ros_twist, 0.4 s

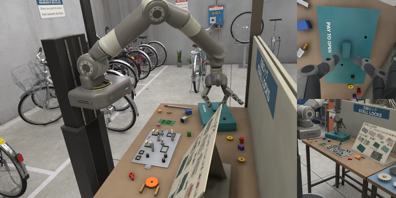R 563 337 97, 0 0 -100, 93 37 0, 34, tips 0 -30 176, 30 120 161, 0 28 178, -30 125 157. Base. Camera 785 -759 599, -47 80 -38, 88 47 -10

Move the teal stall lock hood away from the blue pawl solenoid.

twist: {linear: {x: -0.001, y: -0.001, z: -0.040}, angular: {x: 0.00, y: 0.00, z: 0.00}}
gripper: {position: 0.036}
thumb: {thumb_x: 0.000, thumb_y: 0.000, thumb_z: 0.000}
index: {index_x: 0.000, index_y: 0.000, index_z: -0.002}
middle: {middle_x: 0.000, middle_y: 0.000, middle_z: 0.000}
ring: {ring_x: 0.000, ring_y: 0.000, ring_z: 0.000}
cmd_vel: {linear: {x: 0.000, y: 0.000}, angular: {z: 0.000}}
